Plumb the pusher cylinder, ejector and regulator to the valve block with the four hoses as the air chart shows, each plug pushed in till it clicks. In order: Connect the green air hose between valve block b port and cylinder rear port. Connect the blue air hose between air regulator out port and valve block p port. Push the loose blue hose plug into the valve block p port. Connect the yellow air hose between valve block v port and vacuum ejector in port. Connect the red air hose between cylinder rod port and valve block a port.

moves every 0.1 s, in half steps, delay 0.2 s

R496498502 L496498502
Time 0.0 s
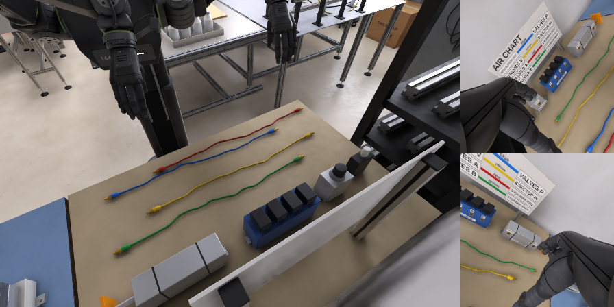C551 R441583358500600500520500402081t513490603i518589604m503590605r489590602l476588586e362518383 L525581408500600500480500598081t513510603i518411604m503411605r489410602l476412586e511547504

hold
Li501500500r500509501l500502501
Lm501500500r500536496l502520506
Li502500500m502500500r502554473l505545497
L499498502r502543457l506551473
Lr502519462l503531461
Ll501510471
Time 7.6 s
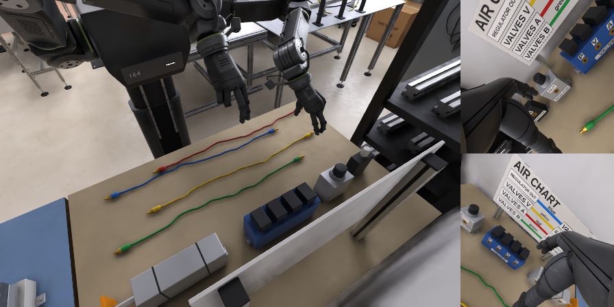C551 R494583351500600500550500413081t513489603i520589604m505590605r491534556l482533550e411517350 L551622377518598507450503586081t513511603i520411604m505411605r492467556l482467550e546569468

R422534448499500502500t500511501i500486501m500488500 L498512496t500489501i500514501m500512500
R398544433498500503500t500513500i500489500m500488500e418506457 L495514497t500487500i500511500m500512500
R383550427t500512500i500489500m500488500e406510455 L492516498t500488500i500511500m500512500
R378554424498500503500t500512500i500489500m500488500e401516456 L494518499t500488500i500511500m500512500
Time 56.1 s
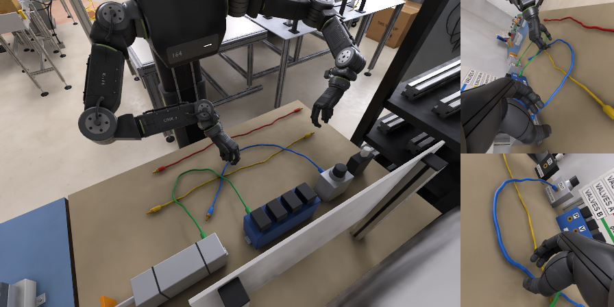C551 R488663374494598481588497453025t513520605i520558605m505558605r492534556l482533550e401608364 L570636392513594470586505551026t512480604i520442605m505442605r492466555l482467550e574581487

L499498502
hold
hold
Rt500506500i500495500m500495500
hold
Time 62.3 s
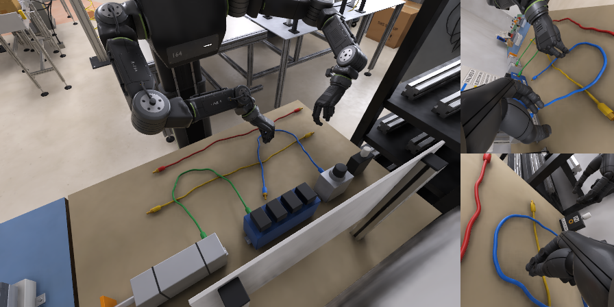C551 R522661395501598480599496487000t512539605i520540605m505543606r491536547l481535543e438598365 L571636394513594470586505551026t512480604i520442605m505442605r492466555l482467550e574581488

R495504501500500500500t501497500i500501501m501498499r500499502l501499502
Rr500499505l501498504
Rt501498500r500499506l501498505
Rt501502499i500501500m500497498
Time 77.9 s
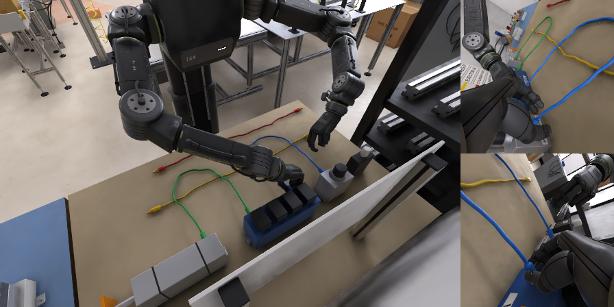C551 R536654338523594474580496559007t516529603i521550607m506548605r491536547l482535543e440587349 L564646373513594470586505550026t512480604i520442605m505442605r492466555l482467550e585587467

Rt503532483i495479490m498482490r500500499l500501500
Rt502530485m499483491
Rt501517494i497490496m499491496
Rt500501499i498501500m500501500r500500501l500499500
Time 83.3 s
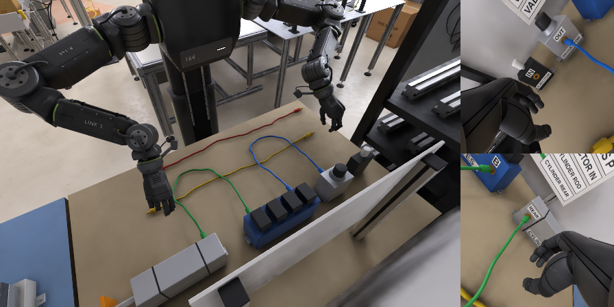C551 R444645322485598488549497413026t513520605i520558605m505558605r492534555l482533550e370576364 L578645397518598506452504587026t512480604i520442605m505442605r492466555l482467550e584587485

B472483501
B484491500
L509506493502500501500
hold
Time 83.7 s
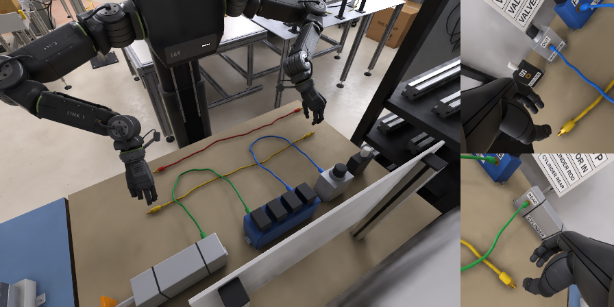C551 R430645330486598487549496413026t513520605i520558605m505558605r492534555l482533550e358575371 L564644405519598505451505587026t512480604i520442605m505442605r492466555l482467550e572587492

hold
hold
hold
hold
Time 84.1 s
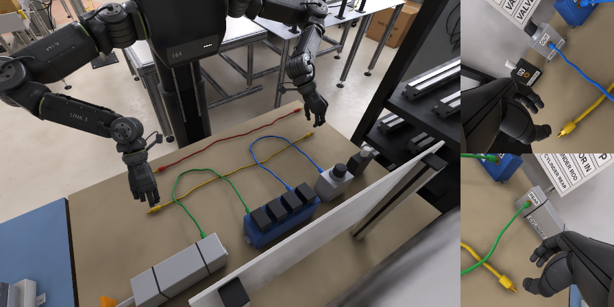C551 R433646328485598488549497413026t513520605i520558605m505558605r492534555l482533550e357576371 L567646404518598507451503587026t512480604i520442605m505442605r492466555l482467550e571588492

hold
hold
hold
hold
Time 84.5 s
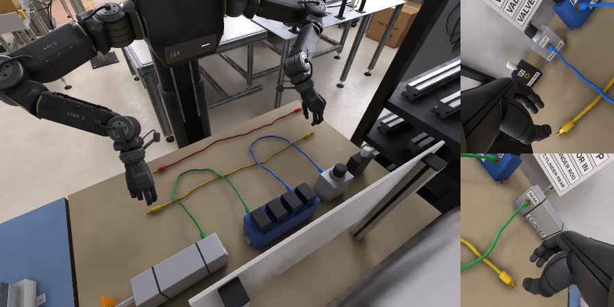C551 R431645329486598488549497413026t513520605i520558605m505558605r492534555l482533550e357576371 L565645404519598506451504587026t512480604i520442605m505442605r492466555l482467550e571587492

hold
hold
R499516502 L501516503
R500534500 L502534504
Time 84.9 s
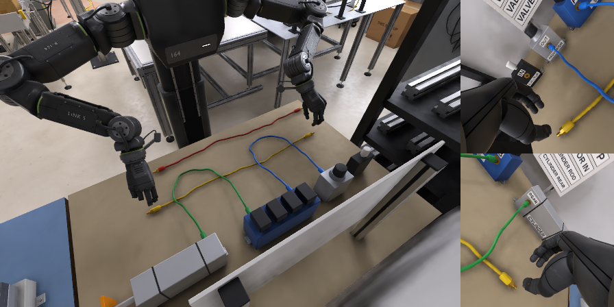C551 R431645329485598488549497413026t513520605i520558605m505558605r492534555l482533550e357576371 L565645404519598506451504587026t512480604i520442605m505442605r492466555l482467550e571587492

R499556502 L504558505
R497570501 L504572505
R496576502 L502578504
R497572501 L501574505
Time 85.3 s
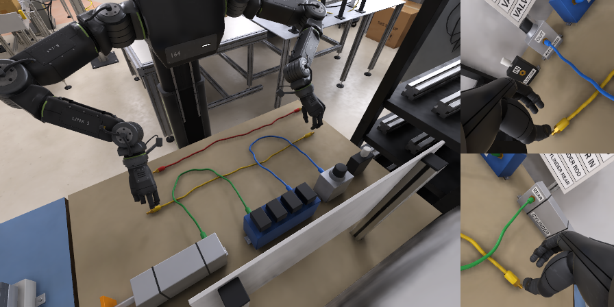C551 R431651329485598488549497413026t513520605i520558605m505558605r492534555l482533550e358577370 L566651405518598506451503587026t512480604i520442605m505442605r492466555l482467550e571589492

R499556502 L500558504
R499540502 L501542503
R499522502 L499522502
hold
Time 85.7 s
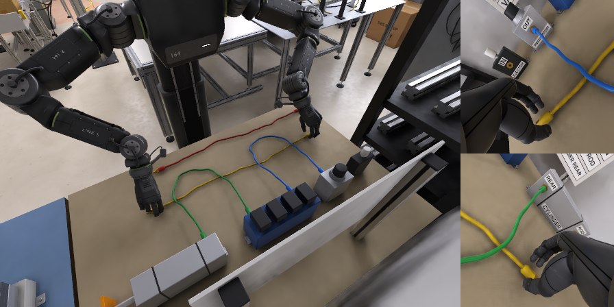C551 R431663329485598488549497413026t513520605i520558605m505558605r492534555l482533550e361582369 L566663405518598506451503587026t512480604i520442605m505442605r492466555l482467550e569594491

R498504503t500501500
L499502502
hold
Lt501501500
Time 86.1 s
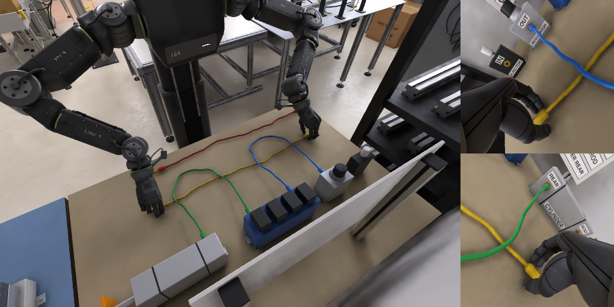C551 R431664329485598488549496413025t513520604i520558605m505558605r492534555l482533550e362583369 L566665405519598506452504587025t512479604i520442605m505442605r492466555l482467550e569596491

R499502502t500505500i500495500m500495500 L500502500t501496500i500504500m500504500
L501502498
Rt500505500i500494500m500494500 L503502499i500504500m500504500
R499502502t500504500i500493500m500494500 L503502499t501495500i500504500m500504500
Rt500504500i500493500m500494500 Li500504500m500504500
Rt500502500i500492499m500494499 Lt501495500i500504500m500504500
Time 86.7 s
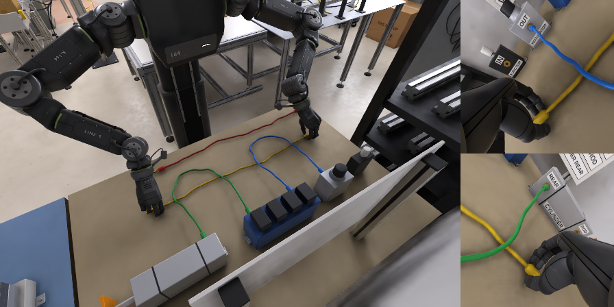C551 R431664329486598488549496413017t513525604i520556606m505553606r492534555l482533550e362583369 L566665405518598506451503587020t512477604i520445605m505445605r492466555l482467550e569596490

Rt500499500i500491499m500500499 Lt500495500i500505500m500505500
Rt500502499i500494499m500498499 Lt500499500i500505500m500502500
Rt501512497i499495498m500495498r500500499l500500499 Lt500498500i500502500
Rt502522493i498492496m499490496r500500497l500500498 Lt501489497i499503499m500504498
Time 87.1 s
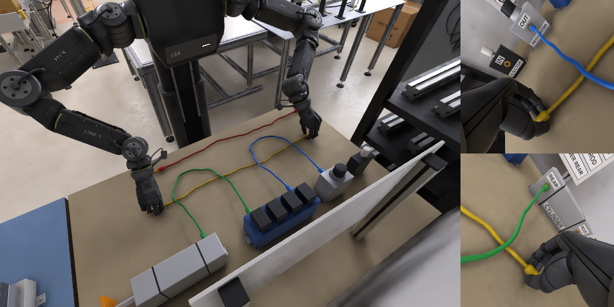C551 R431664329486598487549496413012t513525605i521550606m505549606r492534555l482533550e362583369 L567664405518598506452504587013t512475605i520448605m505449605r492466555l482467550e569596490

Rt503526490i497489495m499489495 Lt502481493i499506497m499507496r500500498l501500498
Rl501500498 Lt503475490i498510496m499510495
Rm499489495r500500498l501501498 Lt503478491i498511496r500500497
Rt503523491r500500498 Lm500511495l501500498
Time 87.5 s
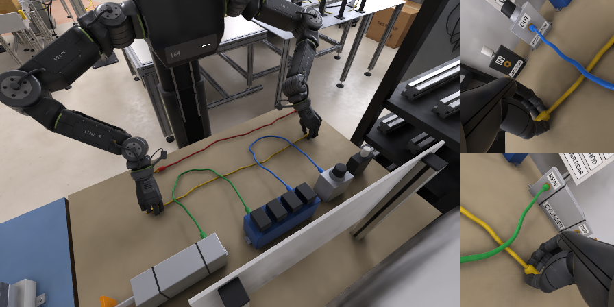C551 R431664329486598488549496413010t512527605i521549606m505549605r492534553l482533548e362583369 L567664405519598506452504587010t512473605i520450605m505450605r492466555l482467549e569596490

R496492502r500500498l500500498 L498492503i498512496r500500498
R494476506 L496476507r500500498l500500498
R490450517m500488494r500500498l500500498 L490450517
R480426537 L480424537t502482493i498510496m499510496r500500498l500500498
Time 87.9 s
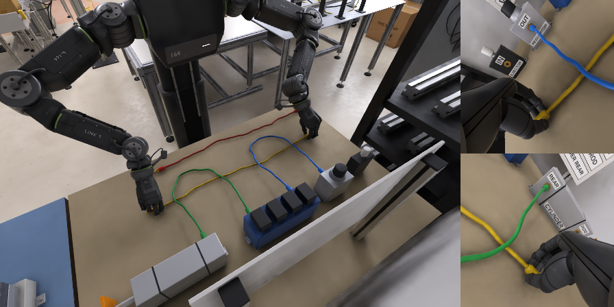C551 R431664329486598488549496413009t512527605i520549606m504549605r492534551l482533546e362583369 L567664405518598506452504587009t513472604i520450605m506450605r492466552l483467547e569596491

R473406558 L469404556t501484494i499509496m499508496r500500498
R467390576r500501498l500501499 L458390571t501481493i499510496m499509496l500499498
R474388580500488500500 L457386568500510500500t502479492m499510495r500499498
R491394569499468502500 L462396552502530501500t502478491i498511496
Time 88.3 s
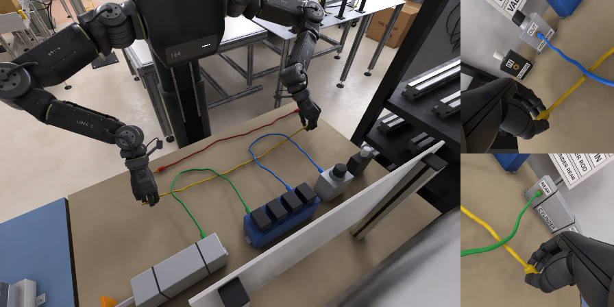C551 R429654334486598488549496413009t513527605i520549606m505548605r492534549l482533544e356579373 L564654409519598506451504587010t513473604i520450605m506451605r492467550l482467545e570590496

R509412552499448502500 L471412529502552501500l500499499
R525428533500434500500 L479428511502566501500r500499499
R535440523500428500500m499489495r500501499l500501499 L488438497500572500500
R542446516501426498500 L491446488499574502500
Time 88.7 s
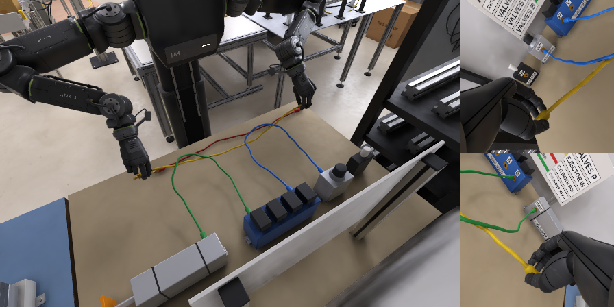C551 R427637345487598485561496421009t513527605i520549606m505548605r492535548l482534544e347572382 L558637418519598504464504593009t513472604i521450605m505451605r492466548l482466543e570578507

R551452512501424498500 L496450479497576501500
R558454509501424498500 L497454473497576501500r499499500l500499500
R568458508499424497500 L499458467497576501500
R578460506499424497500 L497462461497576501500
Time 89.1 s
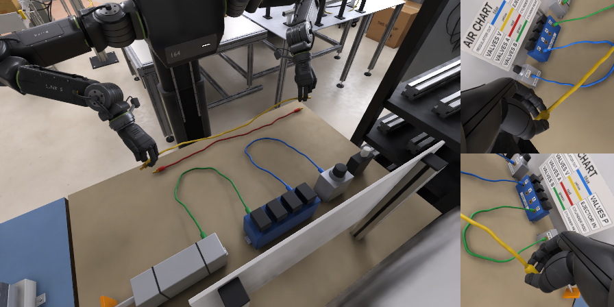C551 R433628348493598482588497452009t513527605i520549606m505548605r492535547l482535543e344569385 L556628417519598497505502600009t513472604i521450605m505451605r492465547l482466543e569571512

R591464507499426497500e561502432 L497464454497574501500
R603468510501426498500e580500420 L496466449497574501500
R617474514500426500500e603498412 L494474443499574502500e521528417
R633480518500428500500e626506409 L491480437499572502500
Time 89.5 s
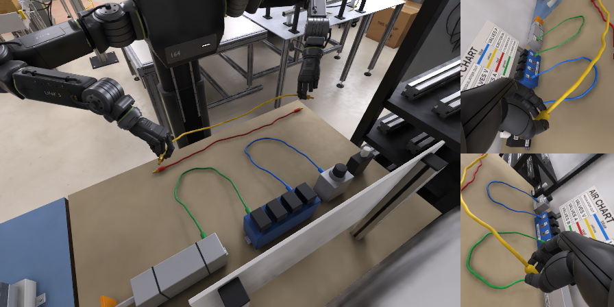C551 R446621349502598481600497494009t513527605i520549606m505548605r492536547l482535543e351570377 L555621410516598489547503588009t513472604i521450605m505451605r491464547l482465543e570573508

R640488523498438499500e638506417 L489486436500564500500
R636496525499450497500e639508431 L486494441498552499500
R617500525499464497500t501524491r499501500 L485500451498538499500
R591502524499476497500 L486502464498524499500
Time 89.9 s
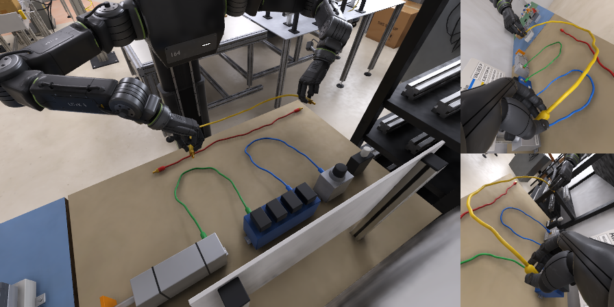C551 R467618351509598483594497534009t513527605i520549606m505548605r492536547l482535543e370570362 L554618400509598483578503563009t513472604i521450605m505451605r491464547l482465543e573578493

R560502520499486497500 L488502477498514499500
R531502511
Lt501485495i498508497m500507497
hold
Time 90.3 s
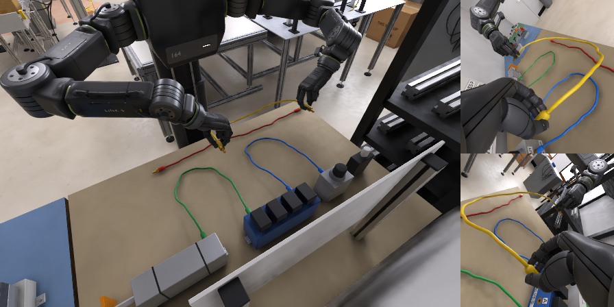C551 R485618355512598485587497550009t512527605i520549606m505548605r491536547l481535543e387572355 L552618392506598481588504548009t513472604i521450605m505451605r491464547l482465543e574581483

L497500501
Lt501484495m499507497
hold
hold
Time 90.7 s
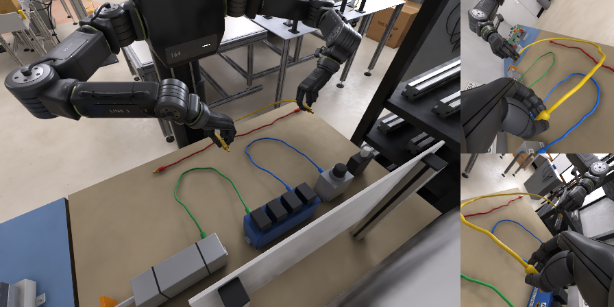C551 R486618355513598485586496551009t512527605i520549606m505548605r491536547l481535543e388572355 L552618392506598481588504547010t512473604i520450605m506451605r491464547l482465543e574581482

L499498502
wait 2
B502504500
B509514500
B518527500
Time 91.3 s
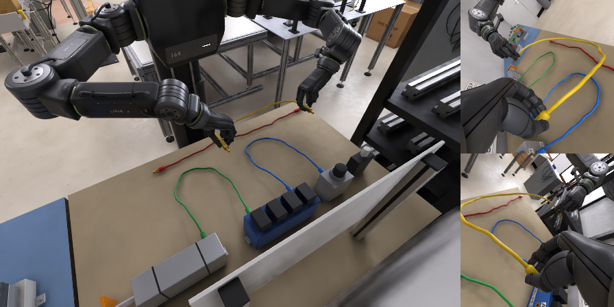C551 R486618355513598485586496551009t512527605i520549606m505548605r491536547l481535543e388572355 L552618392506598481588504547010t512473605i520450605m505451605r491464547l482465543e574581482

B524537500
B526540500
R505498503499498502500 B523537500
L491496504500502500500 B517527500
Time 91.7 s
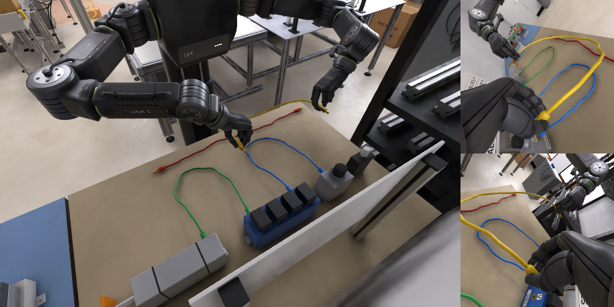C551 R501619354513598485586496551009t512527605i520549606m505548605r491536547l481535543e401572354 L567619391506598481588504547010t512473605i520450605m505451605r491464547l482465543e586582481

L484492504 B508512500
hold
R484498500 L484492500501500498500
hold
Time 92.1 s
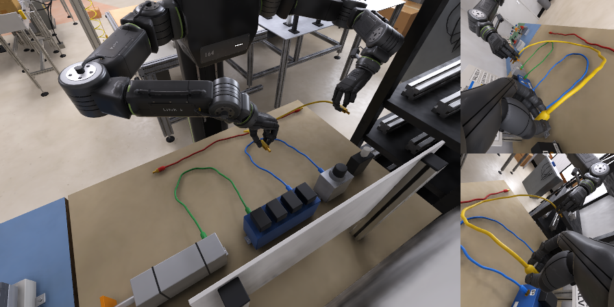C551 R514618354512598485586497551009t512527605i520549606m505548605r491536547l481535543e414572354 L579619391505598481589504546010t512473605i520450605m505451605r491464547l482465543e600581481

hold
hold
hold
hold
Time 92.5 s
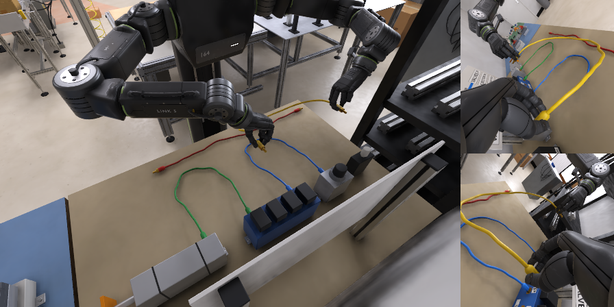C551 R512618354513598485586496551009t512527605i520549606m505548605r491536547l481535543e414572354 L578619390506598482589504546010t512473605i520450605m505451605r491464547l482465543e599582481

hold
hold
hold
hold
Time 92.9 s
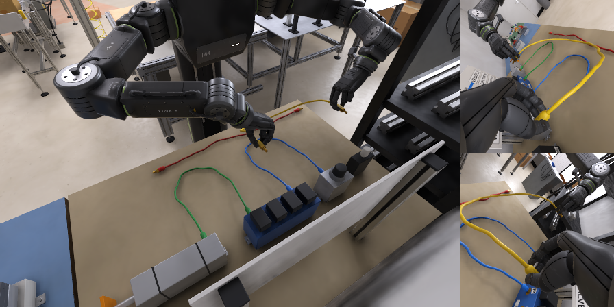C551 R512618354513598485586496551009t512527605i520549606m505548605r491536547l481535543e414572354 L578618391506598481589504546010t512473605i520450605m505451605r491464547l482465543e599581481

R505512496 L505512496
R509528489t501524490i498490496m500488494 L507528488
R513548482 L513548482
R517564475 L517564475
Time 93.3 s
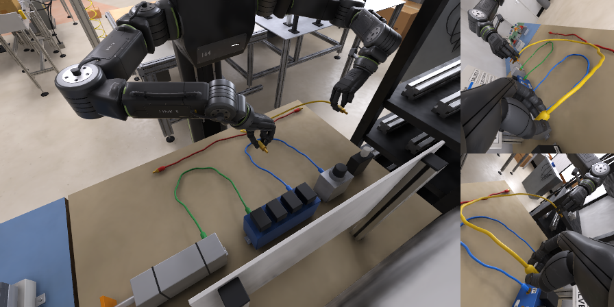C551 R513619354513598485586497551009t512527605i520549606m505548605r491536547l481535543e414572353 L578619390506598481589504546010t512473605i520450605m505451605r491464547l482465543e599582480

R519580472 L519578472
R519588472 L519588472t502481493i498509497m499508497
R517586475 L515586474t503479492i498510496m499509496
R512578479e531536502 L512578479t503477491i498511496m500510496
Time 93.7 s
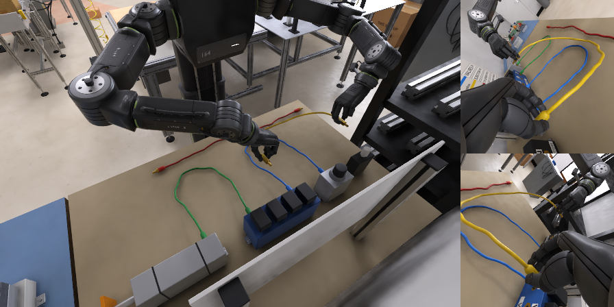C551 R516631349513598486586496552009t512527605i520549605m506548605r491536547l481535543e418577353 L581631386505598482589504546010t512473605i520450605m505451605r491464547l482465543e598586477

R509562485 L507562483m500510495
R504548489 L504546489
R501528494 L503528495
R498512499500502500500 Lt502484494i499508497m499507497
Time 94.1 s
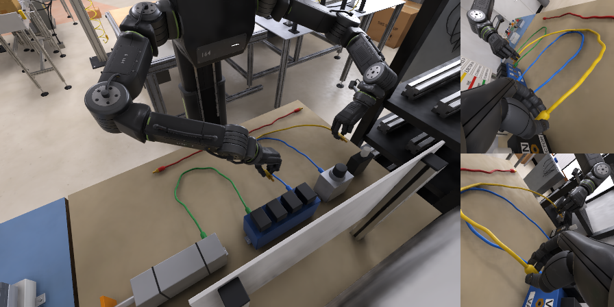C551 R518643345513598486586497552009t512527605i520549605m506548605r491536547l481535543e423584353 L584643382505598482589504546009t512472605i520450605m506451605r491464547l482465543e596592472

R499502502
hold
Li498508497
hold
R500504500 L498504499
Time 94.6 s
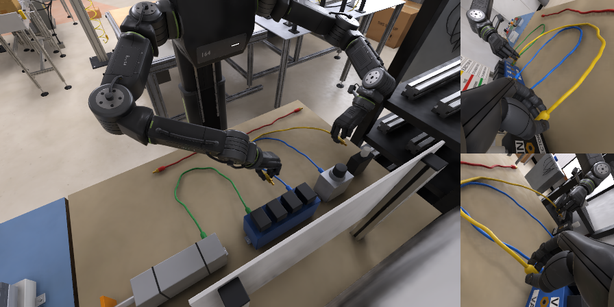C551 R518646345513598485586497551009t512527605i520549605m506548605r491536547l481535543e424586354 L584646381506598482589504546010t512473604i520450605m505451605r491464547l482465543e595594471

R500512496 L500514496
R503524490498502499500 L505526491500498500500
R506532482t503524490i498491497 L508532486500496500500
R509532477498504499500 L512532479
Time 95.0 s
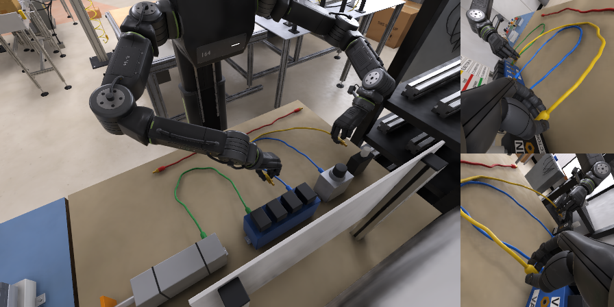C551 R519647344513598485586497551009t512527605i520549605m506548605r491536547l481535543e424586354 L584647381506598481589504546010t512473604i519450605m505451605r491464547l482465543e595594470

R513526470498506499500 L516526472498496499500
R515518471 L517518471498496499500t501483494i499509497
R514510473498504499500 L515510474t501481493i499510496m500508496e493500465
R510502483 L508502482t502479492i498511496m500509496e495496474
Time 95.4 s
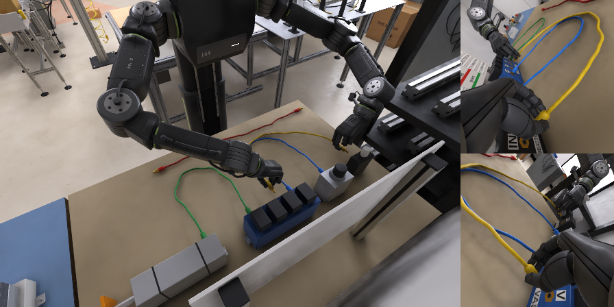C551 R520652341513598485587496549009t513527605i520549606m506548605r491536547l481535543e427589354 L586652378506598482588504548010t512473604i519450605m505451605r491464547l482465543e593597466

Lt502481493i498510496m500508496
R500496496498500499500 Lt501484495i498508497m500507497
hold
R499498502
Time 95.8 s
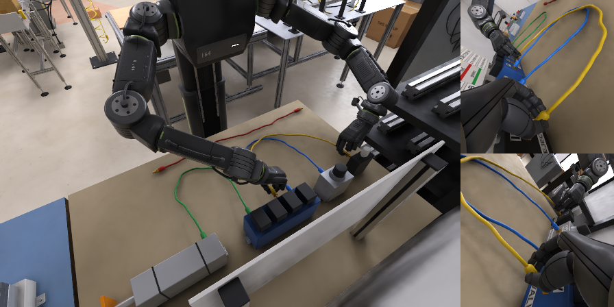C551 R522654337513598484588496548009t513527605i520549606m506548605r491536547l481535543e430591355 L589654374506598481587504549009t512473604i520450605m505451605r491464547l482465543e592597462

hold
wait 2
R501498498 L500500496
R504498493 L502500492
R505500491 L503498490
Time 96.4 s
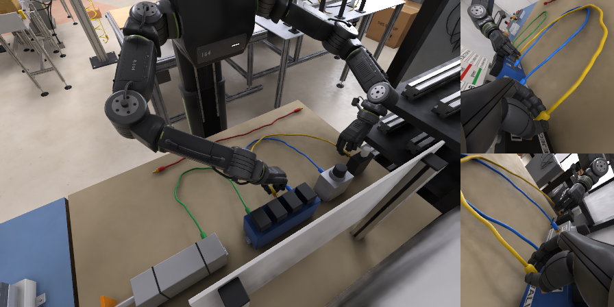C551 R523653337513598484588496548009t513527605i520549606m506548605r491536547l481535543e430591355 L589654374506598481587504549010t512473605i519450605m506451605r491464547l482465543e592597462

R505500491 L505498491
R503500490500494500500 L505498491
R501498491500490500500 L505498491
R500498493500490500500
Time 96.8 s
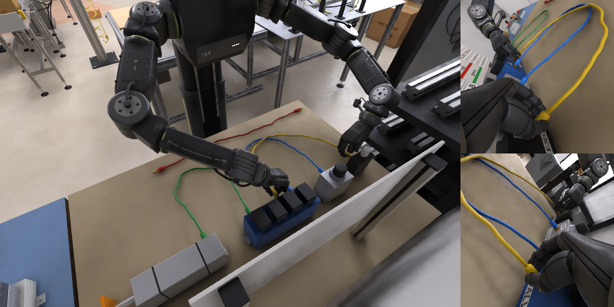C551 R524654335513598484588496548009t513527605i520549606m506548605r491536547l481535543e432591355 L590654372506598481587504549010t512473605i519450605m506451605r491464547l482465543e591597460

L502498497501500498500
Rt500523490m498487493 L501498498t502481493i499509497m499508497
Lt502479492i499510496m499509496
L498498499500500500500t502477491i498511496m498510495
